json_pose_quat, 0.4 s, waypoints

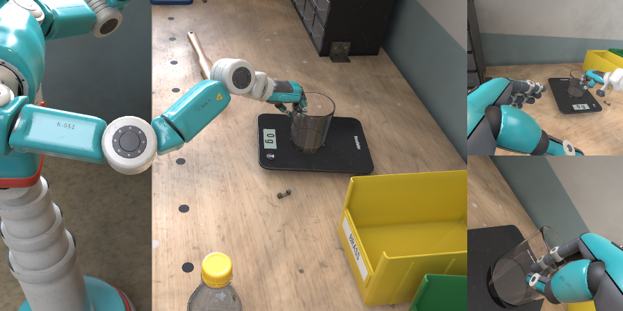R 560 -82 90, 39 4 -92, 92 11 39, 1, tips 10 22 82, 12 34 83, 3 32 81, -8 30 81, -18 38 72. L 381 148 221, 2 -87 -50, -100 -2 -1, 63, tips 10 8 81, 14 -69 82, 3 -70 83, -8 -70 80, -19 -69 68. Camera 302 -754 612, 16 72 -67, 98 -17 5
{"right": {"position": [0.560, -0.082, 0.090], "rotation": [0.133, 0.651, 0.732, 0.147], "gripper": 0.001, "thumb": [0.010, 0.022, 0.082], "index": [0.012, 0.034, 0.083], "middle": [0.003, 0.032, 0.081], "ring": [-0.008, 0.030, 0.081], "little": [-0.018, 0.038, 0.072]}, "left": {"position": [0.381, 0.148, 0.221], "rotation": [0.348, 0.616, -0.608, 0.362], "gripper": 0.063, "thumb": [0.010, 0.008, 0.081], "index": [0.014, -0.069, 0.082], "middle": [0.003, -0.070, 0.083], "ring": [-0.008, -0.070, 0.080], "little": [-0.019, -0.069, 0.068]}}

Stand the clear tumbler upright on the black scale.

{"right": {"position": [0.559, -0.082, 0.090], "rotation": [0.134, 0.651, 0.732, 0.147], "gripper": 0.021, "thumb": [0.010, 0.011, 0.081], "index": [0.010, 0.048, 0.082], "middle": [0.003, 0.045, 0.082], "ring": [-0.007, 0.044, 0.080], "little": [-0.018, 0.047, 0.072]}, "left": {"position": [0.380, 0.148, 0.221], "rotation": [0.347, 0.616, -0.608, 0.362]}}
